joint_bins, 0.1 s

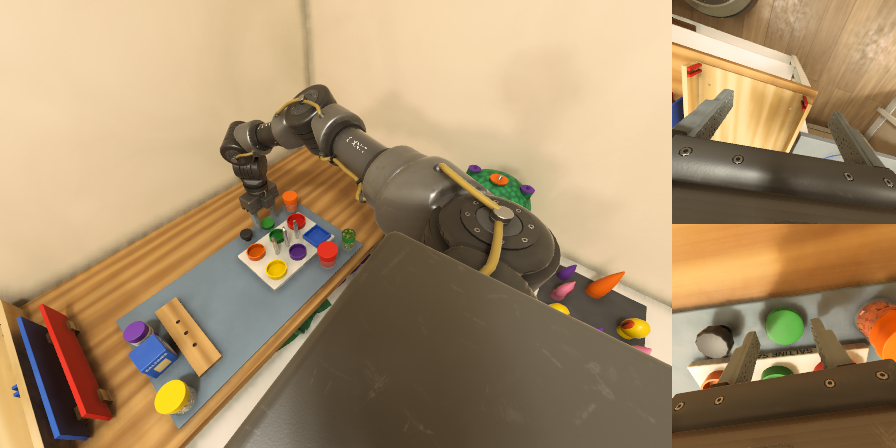R joints 88 32 -120 57 -62 15 -61, 625 -402 842, 0 0 -100, 0 -100 0, 60. L joints -8 123 4 132 -64 21 140, 333 476 1081, 0 0 -100, 0 100 0, 110. Torso joints 760. Base. Head -54 48. Camera 96 -64 1455, 39 -55 -74, -81 -58 0

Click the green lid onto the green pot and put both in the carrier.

126 127 128 127 129 128 128 138 128 128 128 128 128 128 128 255 128 128 128 128 128 128
